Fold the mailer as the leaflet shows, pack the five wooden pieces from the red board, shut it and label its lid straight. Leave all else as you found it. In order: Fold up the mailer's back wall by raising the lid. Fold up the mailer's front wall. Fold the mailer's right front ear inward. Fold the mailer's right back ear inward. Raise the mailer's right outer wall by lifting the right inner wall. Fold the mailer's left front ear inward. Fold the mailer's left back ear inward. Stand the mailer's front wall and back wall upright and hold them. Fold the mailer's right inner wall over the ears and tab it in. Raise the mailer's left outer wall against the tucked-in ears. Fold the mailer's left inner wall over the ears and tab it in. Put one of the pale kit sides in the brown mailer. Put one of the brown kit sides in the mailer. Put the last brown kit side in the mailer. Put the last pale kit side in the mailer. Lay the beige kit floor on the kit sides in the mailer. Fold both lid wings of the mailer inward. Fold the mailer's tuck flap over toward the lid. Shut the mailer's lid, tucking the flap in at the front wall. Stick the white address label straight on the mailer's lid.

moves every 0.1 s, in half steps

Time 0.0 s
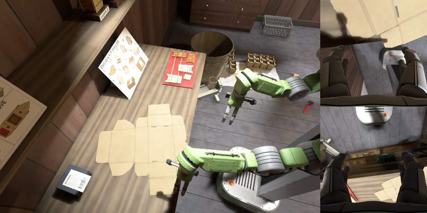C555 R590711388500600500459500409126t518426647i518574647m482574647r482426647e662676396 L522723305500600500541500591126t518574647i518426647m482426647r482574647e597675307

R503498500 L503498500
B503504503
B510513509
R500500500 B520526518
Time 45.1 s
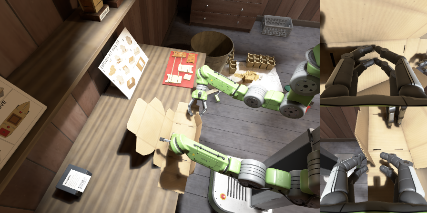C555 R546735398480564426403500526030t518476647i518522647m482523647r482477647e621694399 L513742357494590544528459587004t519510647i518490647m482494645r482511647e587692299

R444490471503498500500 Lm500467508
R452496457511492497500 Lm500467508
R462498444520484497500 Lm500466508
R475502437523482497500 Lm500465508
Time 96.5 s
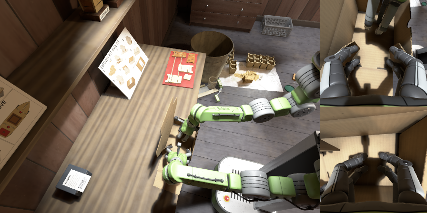C555 R524741368472596503535507593026t518479646i518521647m482517645r482478647e618689373 L517735337515577563597500476072t519544646i518456647m482456646r482542647e584687288

R503528503m500518505 L483500425r500505499
Rm500519506 L482500424r500503499
Rm500520506 L482502427i500501500r500499500
Rm500521506 L483502434i500501500
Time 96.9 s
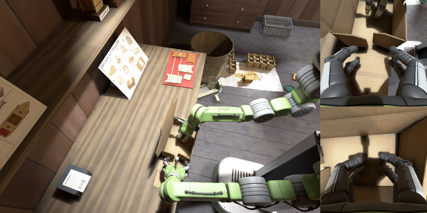C555 R524742368472596504535506593026t518479646i518521647m482518645r482479646e618689373 L514735321515576563597500476073t519544646i518456647m482456646r482545646e581685282

L489500459
Rm500522506
L499500501
Rm500523507
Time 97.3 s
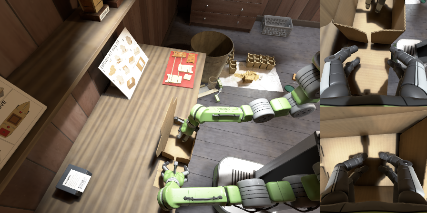C555 R524742368472596504535506593026t518479646i518521647m482519645r482479646e618689373 L513735317515576563597500476072t519544646i518456647m482456646r482544646e580684280

hold
Rm500524507
L499496499499498499500t500497500i500503500m500503500r500497500
R510528504m500524506 L497476477498492493500t500491500i500508500m500509500r500491500
R516528504 L495458456497482489500t500488500i500512500m500512500r500488500
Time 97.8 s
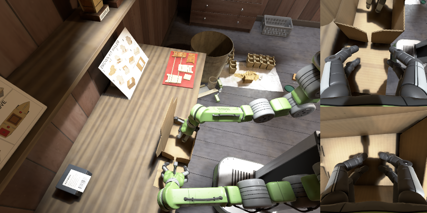C555 R524741368472596504535507593026t518479646i518521647m482519646r482479646e618689373 L512733315515576563598498479066t519541646i518459647m482459646r482541646e580683279

R520528502 L496458452494470480500t500496500i500503500m500503500r500497500
R524528501m500525505 L501466459494460472500t500495499i500509499m500508499r500492499
R524528501 L506474462494456469500t500498500i500502500m500502500r500498500
Rm500525505 L511480460494456469500t500496500i500505500m500505500r500496500
